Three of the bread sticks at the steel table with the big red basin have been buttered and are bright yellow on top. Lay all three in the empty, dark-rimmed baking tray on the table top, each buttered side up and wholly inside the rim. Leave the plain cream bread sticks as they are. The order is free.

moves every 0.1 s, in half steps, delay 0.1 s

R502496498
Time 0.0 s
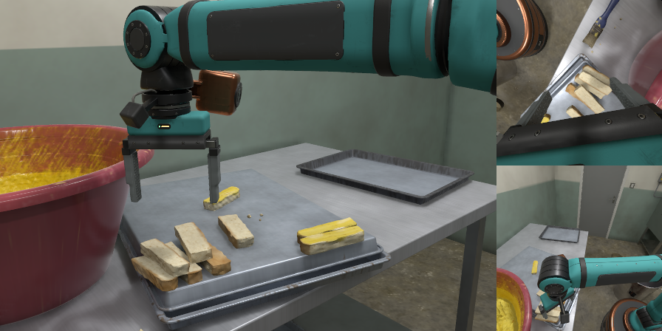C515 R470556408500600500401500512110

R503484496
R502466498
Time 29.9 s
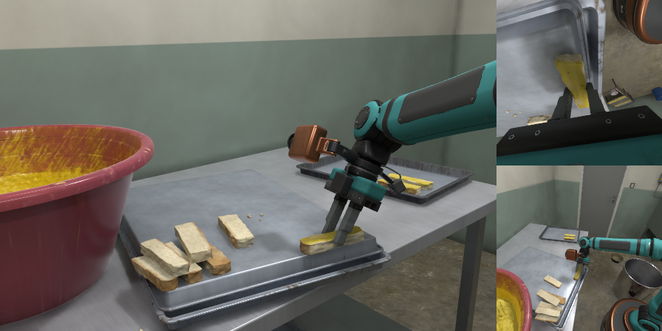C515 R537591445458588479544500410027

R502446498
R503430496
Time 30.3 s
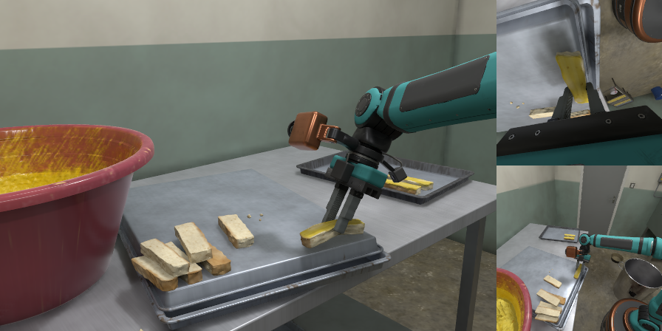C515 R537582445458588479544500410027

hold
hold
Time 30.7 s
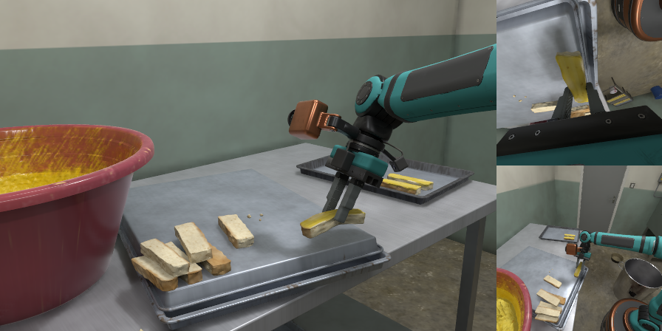C515 R537580445458588479544500410027

hold
R512498514
R525498532500504500500
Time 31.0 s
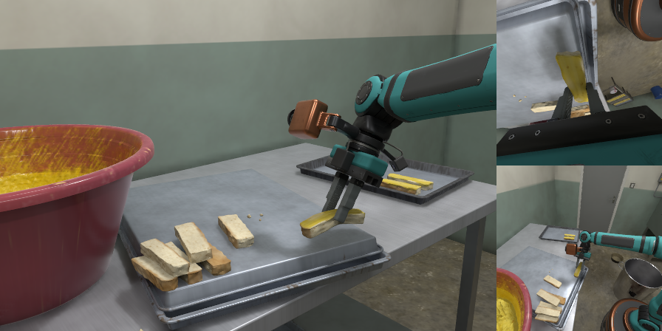C515 R537580445458588479544500410027

R546498564500512500500
R561498587500520500500
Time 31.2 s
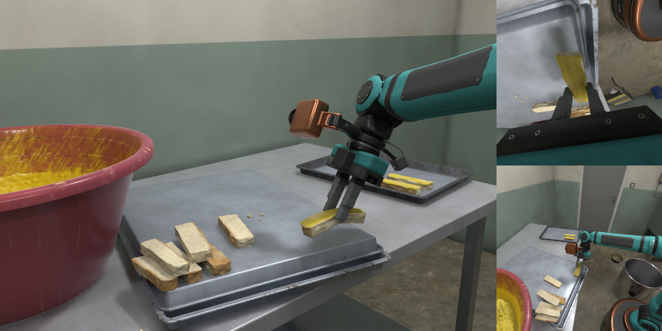C515 R539580448458588479543500410027

R574498605500526500500
R580498617500530500500
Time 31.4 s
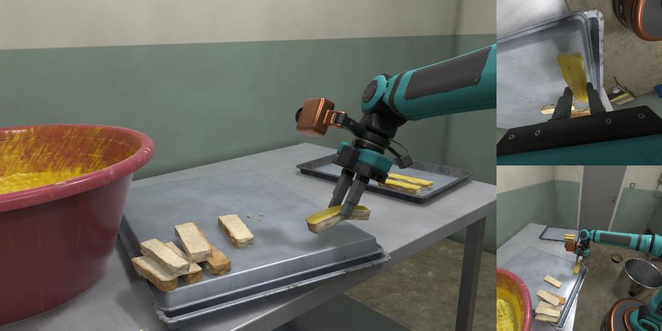C515 R543580455457588482538500408027

R584500621502534500500
R587500624502536500500
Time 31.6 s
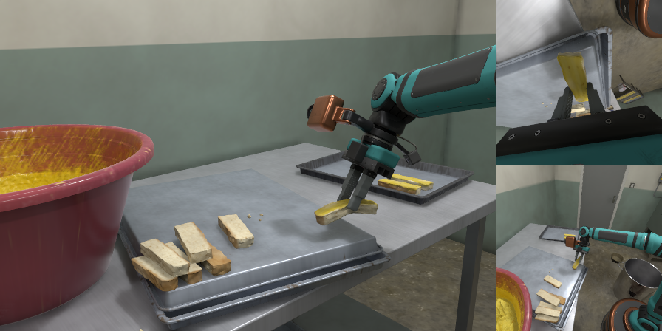C515 R549580464455588485531499405027

R587498624502536500500
R587498626502536500500
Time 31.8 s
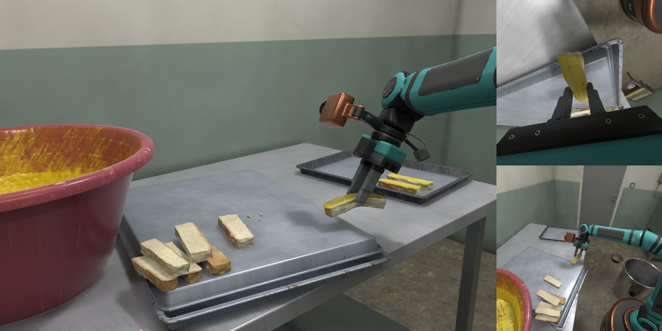C515 R556580474454588489522499402027

R585498625502536500500
R585498625500536498500
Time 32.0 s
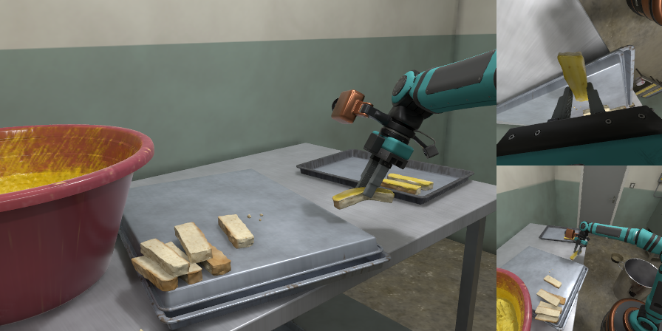C515 R563580484453588494512499401027

R585498625500536498500
R585498625502536498500
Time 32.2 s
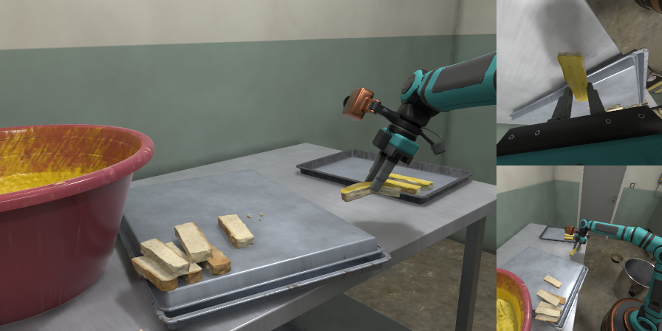C515 R569580493453588498503499400027

R587498626502536500500
R587498624502536500500
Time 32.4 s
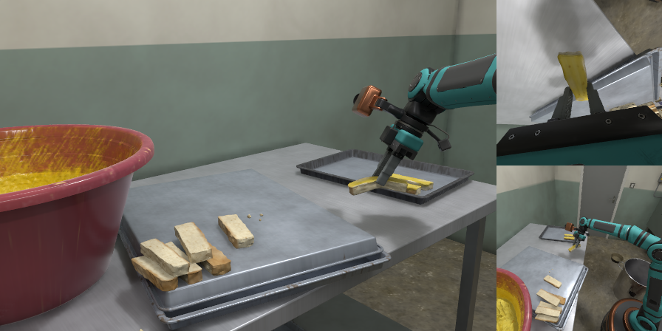C515 R576580503453588502493499400027

R585500623502536500500
R585500625502536500500
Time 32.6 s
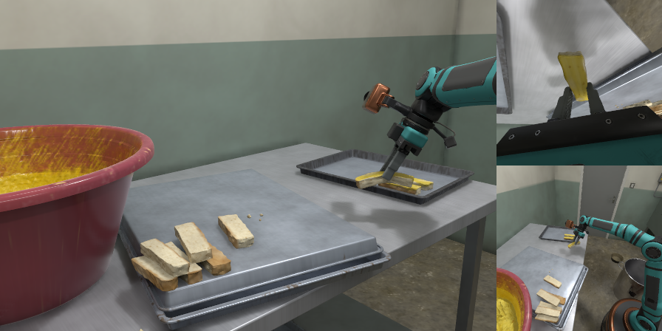C515 R583580513453588507484499401027

R585498625502536498500
R585498625502536498500
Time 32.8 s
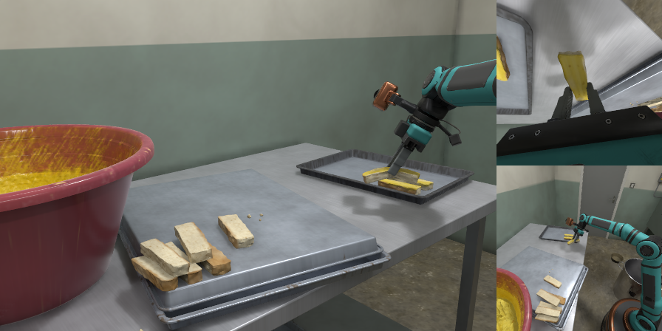C515 R589580523454588511474499403027

R585498625502536498500
R585498625502536500500
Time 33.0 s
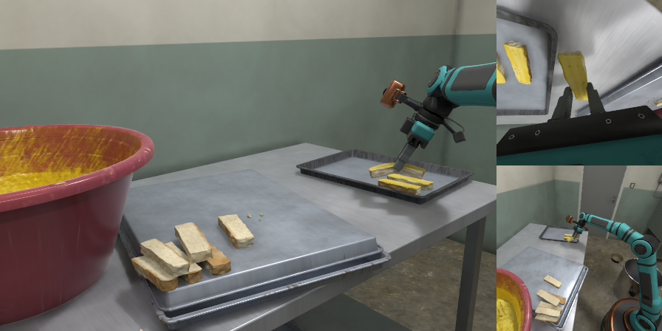C515 R596580532456588516465499406027

R585498625502536500500
R585500625502536500500
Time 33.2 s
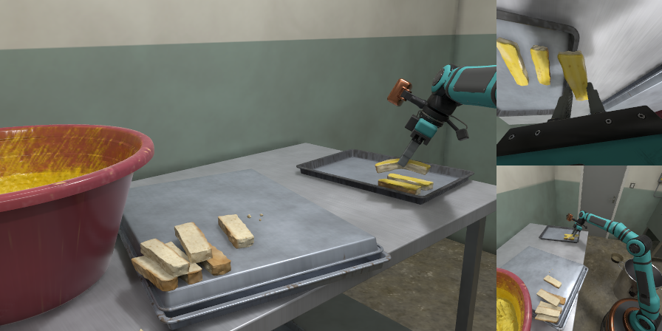C515 R603580542458588520456499410027

R585502625502536500500
R585508625502536500500
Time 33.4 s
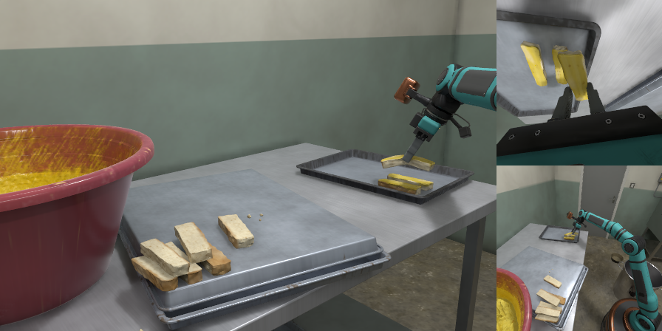C515 R609581552460588524448499415027

R581518623502536498500
R580534618500536498500
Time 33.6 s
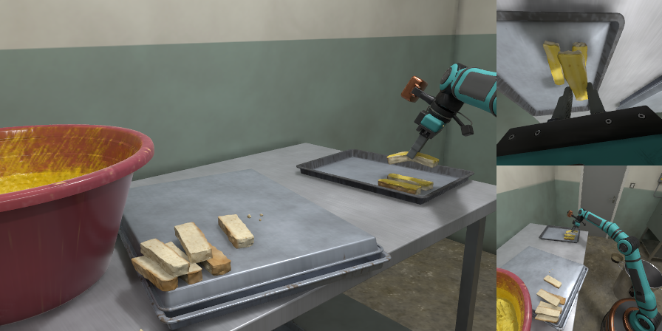C515 R616581562462588528440499420027

R570558605500532498500
R558582589502528500500
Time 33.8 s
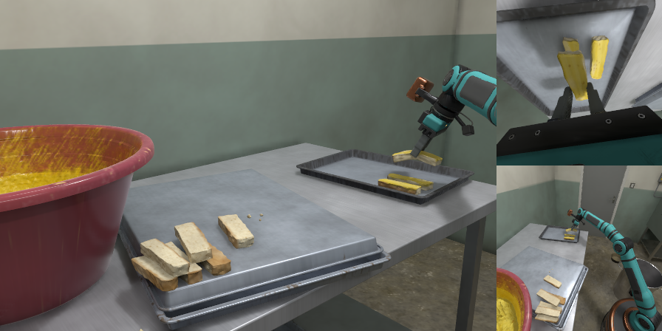C515 R622584571465589531433499426027

R539594559502518500500
R523592534
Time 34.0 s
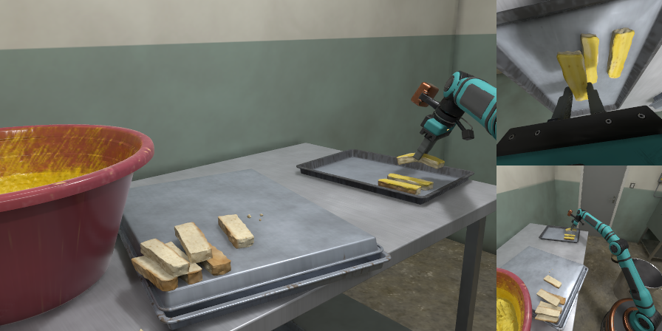C515 R627591578467588533428499431027

R510578512
R504558503
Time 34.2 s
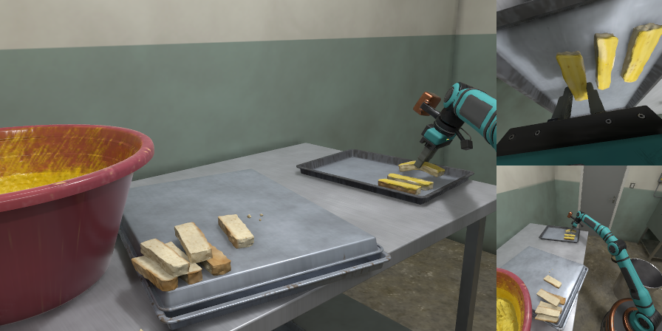C515 R629598581468588534426499433027

R502534498
R500516498
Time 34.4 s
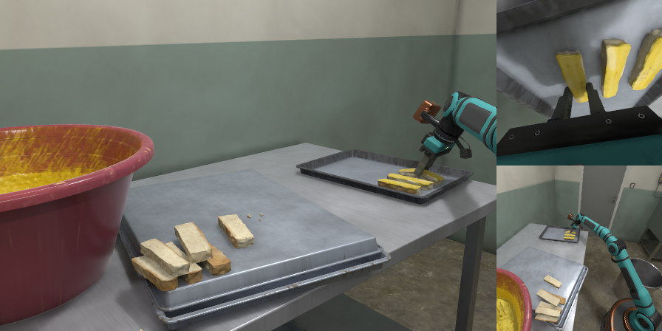C515 R629603581468588535426500433027

hold
R498500498500502500500
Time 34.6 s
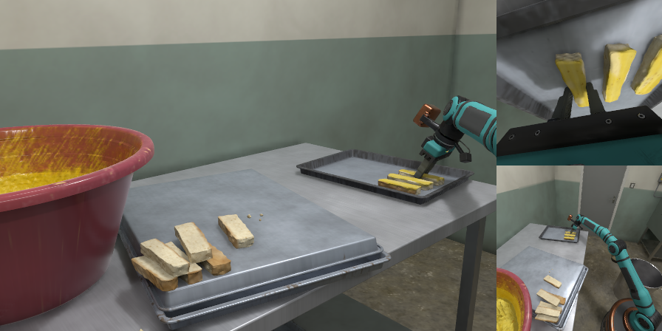C515 R629604581468588535426500433027

hold
hold
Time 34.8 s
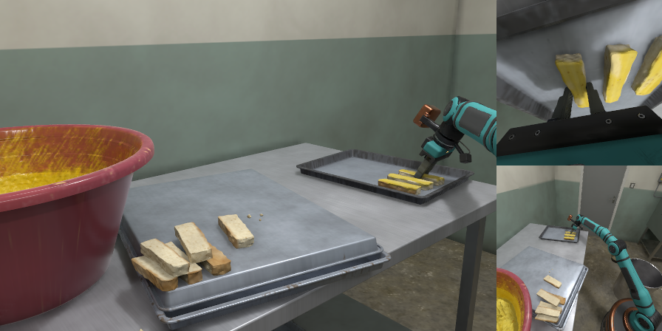C515 R629604581468588535425500433027

hold
hold
hold
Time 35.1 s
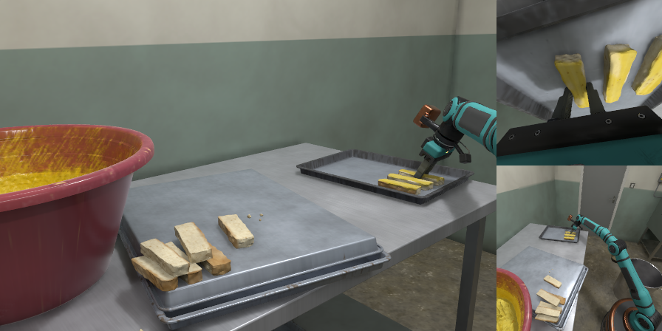C515 R629604581469588535425500434027

R498498500
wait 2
R498498498
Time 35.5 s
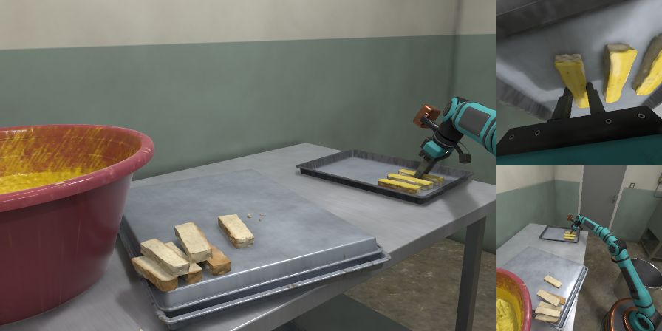C515 R629605581469588535425500434027

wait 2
R498496498500500500529
hold
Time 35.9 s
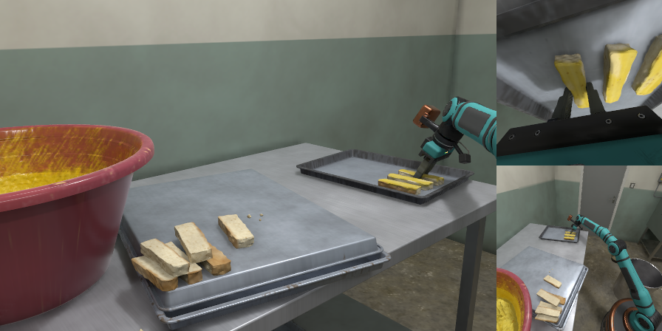C515 R629605581469588535425500434029

hold
hold
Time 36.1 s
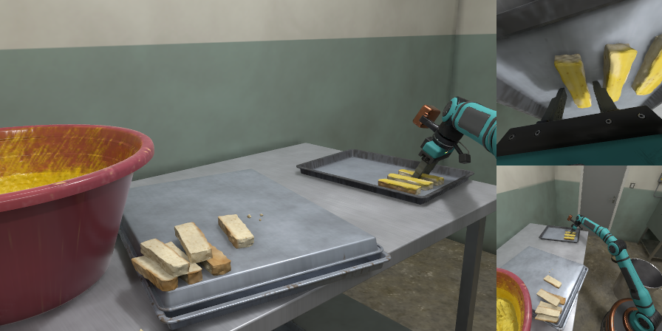C515 R629605581469588535425499434056

R500494498
R500480498
R498462498
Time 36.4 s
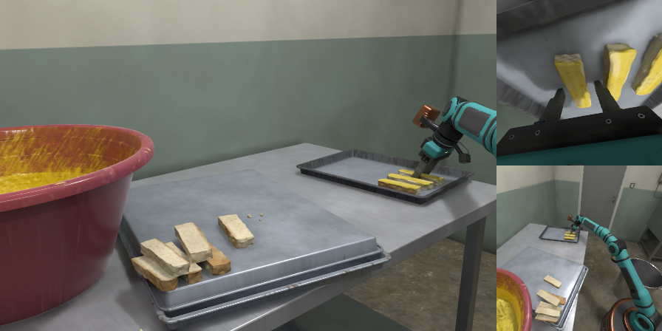C515 R629604581469588535425499434056

R499432492498500498500
R499408484495500493500
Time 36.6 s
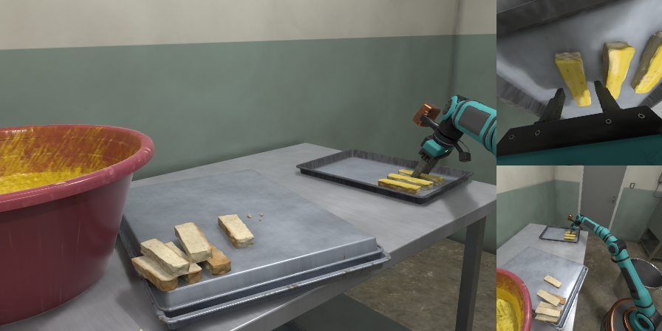C515 R629602581469588535425499434056

R498392465486500488500
R497386447479500480500
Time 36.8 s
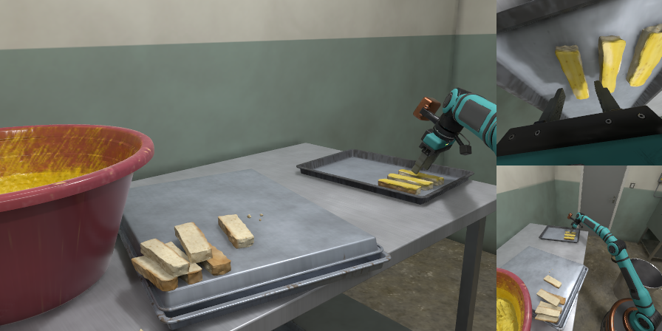C515 R629595580470589533425500434056

R495392434475500478500
R494402428475500478500
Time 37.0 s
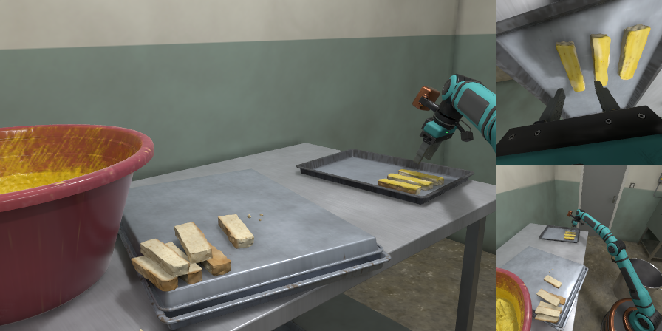C515 R629586576475592528425500434056

R494420436481500483500
R496440449486500488500
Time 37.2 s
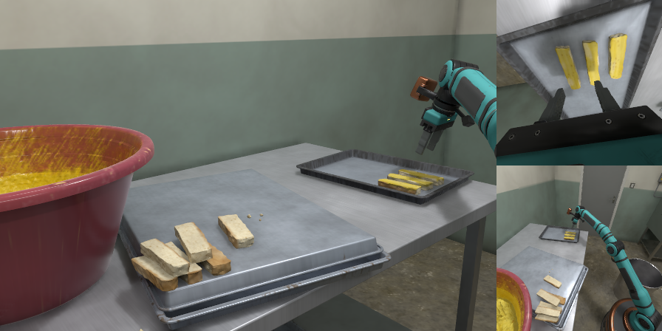C515 R628578571480595522425500434056

R497464467
hold
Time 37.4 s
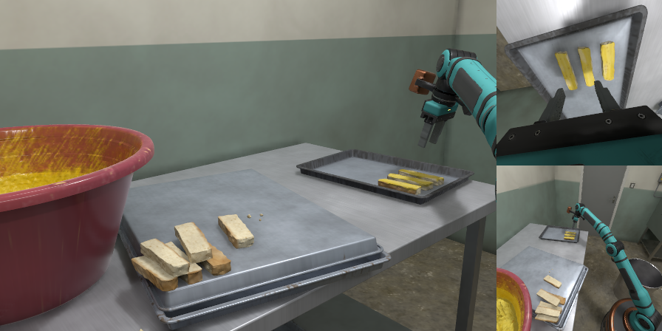C515 R628574567483597519425500434056

hold
R499496494
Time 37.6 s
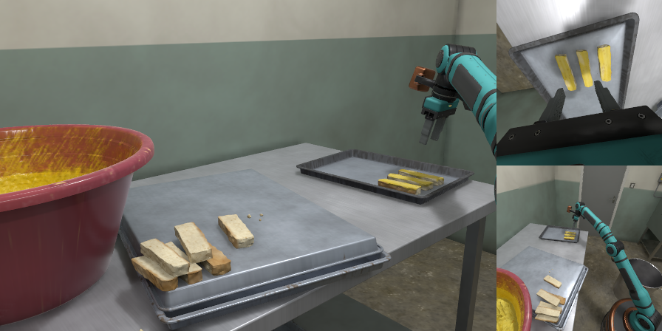C515 R628573566484597518425500434056

hold
hold
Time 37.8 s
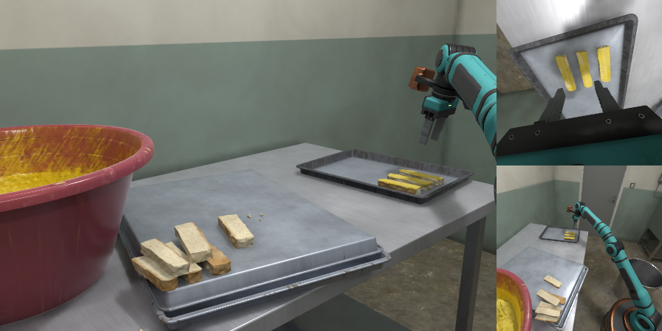C515 R628573566484597518425500434056

hold
hold
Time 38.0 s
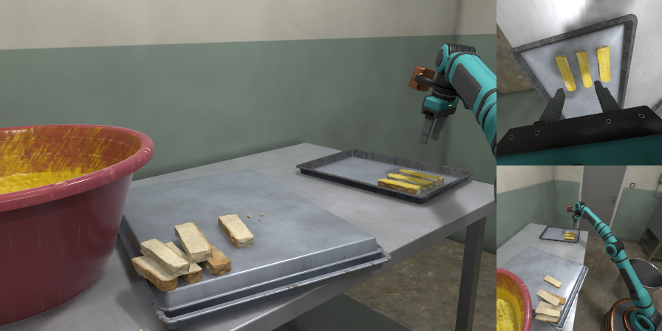C515 R628572566484597518425500434056

hold
R501498496
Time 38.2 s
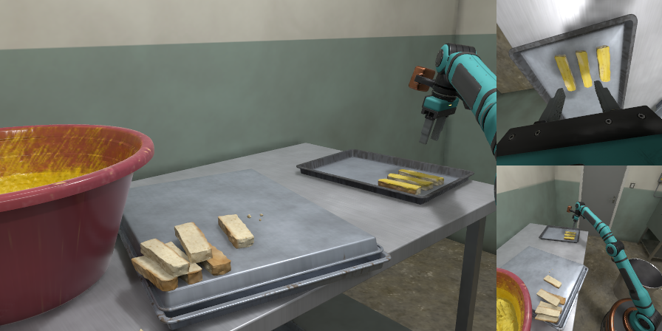C515 R628573566484597518425500434056

hold
hold
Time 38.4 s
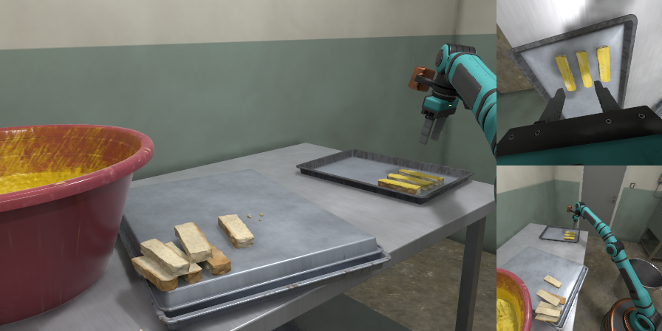C515 R628573566484597518425500434056

hold
